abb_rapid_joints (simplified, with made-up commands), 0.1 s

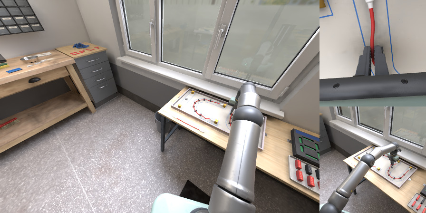R joints 14 64 -12 41 11 76 8, 722 -220 45, 0 0 -100, -50 -87 0, 6. Torso joints 349. Base. Camera 14 170 657, 72 17 -67, 23 -97 0
MoveAbsJ [13.8,64.4,-12.1,40.5,11.3,75.7,8.1], v10, fine, tool0;
g_MoveTo 5.6;
Set_torso [349.3];
Set_base [0.0,0.0,0.0];

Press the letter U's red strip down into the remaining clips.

MoveAbsJ [14.0,62.0,-11.5,46.1,10.7,69.4,3.3], v300, fine, tool0;
g_MoveTo 6.5;
